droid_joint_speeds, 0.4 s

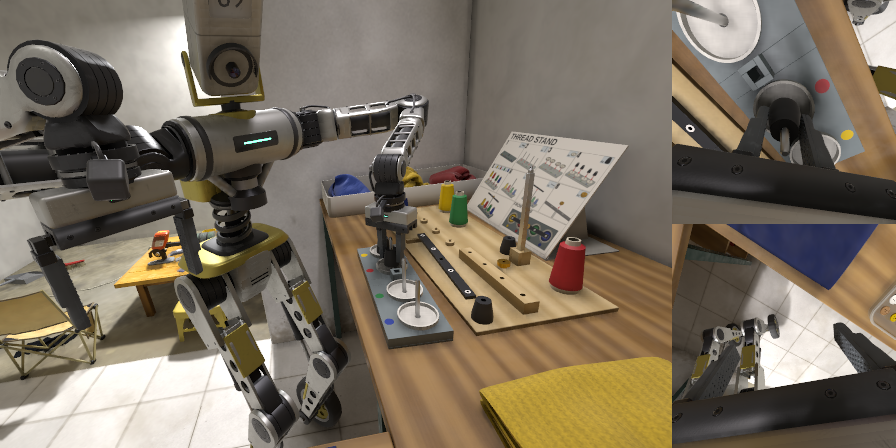R joints 146 84 -128 125 -75 102 -139, 310 -347 1037, 0 0 -100, 0 -100 0, 110. L joints 96 44 -114 123 -97 71 -13, 344 155 860, 0 0 -100, -100 5 0, 35. Torso joints 396. Base. Camera 681 -445 1208, -60 72 -35, 79 61 -9

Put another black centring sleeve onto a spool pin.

[0.00, 0.00, 0.00, 0.00, 0.00, 0.00, 0.00, 0.00, -0.03, -0.02, -0.03, -0.02, -0.04, -0.03, 0.01, 0.77, 0.001, 0.000, 0.000, 0.000]
